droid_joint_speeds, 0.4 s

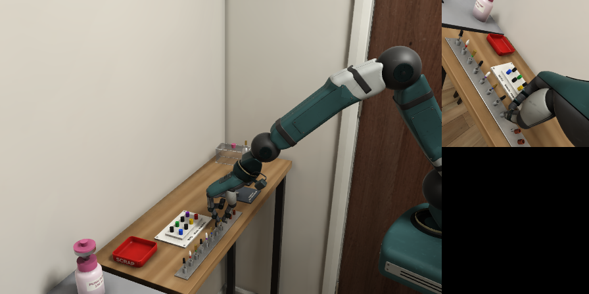R joints -35 23 109 12 0, 515 341 41, 0 0 -100, 82 58 0, 0, tips 15 38 124, 16 55 125, 7 44 70. Torso joints 475. Camera -141 1071 661, 62 -69 -39, -74 -67 0

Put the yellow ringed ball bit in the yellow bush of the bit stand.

[0.00, -0.08, -0.21, 0.29, 0.00, 1.00, 0.000, 0.000, 0.000, 0.000, 0.000, 0.000, 0.000, 0.000, 0.000, 0.000]
